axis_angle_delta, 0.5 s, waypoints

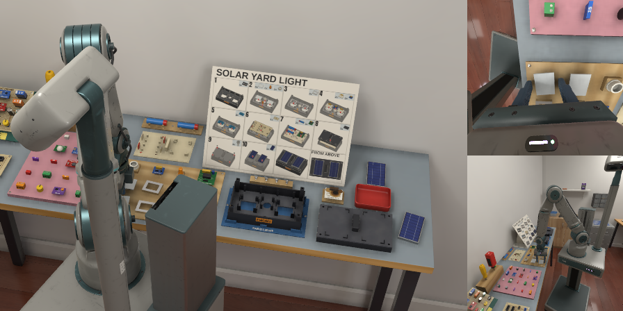R 223 -261 23, 0 1 -100, 41 -91 -1, 54. Base. Camera -643 791 1453, 32 -65 -69, -88 -47 3

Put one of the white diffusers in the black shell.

position: 0.0 0.0 0.5; gripper: 3.6
base: 0.0 0.0 0.0
